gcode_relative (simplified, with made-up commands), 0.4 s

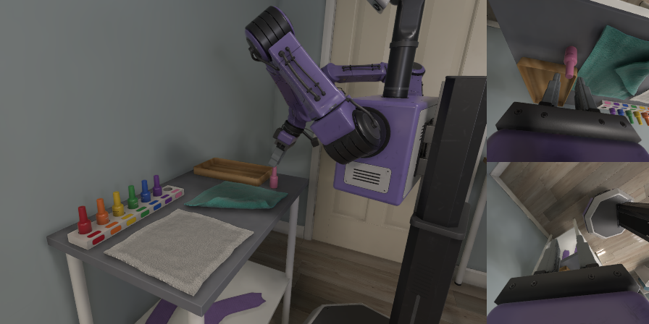R 371 -270 193, 1 0 -100, -98 18 -1, 34. L 388 64 100, 41 11 -91, -26 97 0, 30. Base. Camera -145 863 390, 62 -73 -29, -76 -65 2

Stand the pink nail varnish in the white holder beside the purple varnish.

T2 G91 G1 X-0.3 Y0.8 Z-21.5
